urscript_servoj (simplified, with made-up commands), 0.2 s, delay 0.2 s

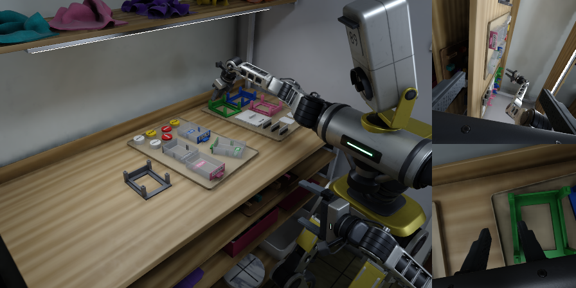R joints 111 129 -84 64 -116 75 7, -4 -831 101, 12 -46 -88, -97 -24 0, 40. L joints 4 19 -21 139 -99 69 -127, 265 -28 147, 0 -99 -17, 0 -17 99, 110. Torso joints 330. Base. Camera 831 368 738, -48 -70 -53, -82 57 1
right: servoj([1.9352, 2.2560, -1.4630, 1.1148, -2.0199, 1.3143, 0.1272])
right: rq_move(163)
left: servoj([0.0684, 0.3394, -0.3711, 2.4273, -1.7327, 1.2099, -2.2218])
left: rq_move(0)
set_torso([0.330])
set_base([0.000, 0.000, 0.0000])

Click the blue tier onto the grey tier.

right: servoj([1.8359, 2.2912, -1.2902, 0.7837, -1.9256, 1.3366, -0.2672])
left: servoj([0.0703, 0.3395, -0.3710, 2.4280, -1.7331, 1.2104, -2.2185])
set_torso([0.329])
set_base([0.000, 0.000, 0.0003])
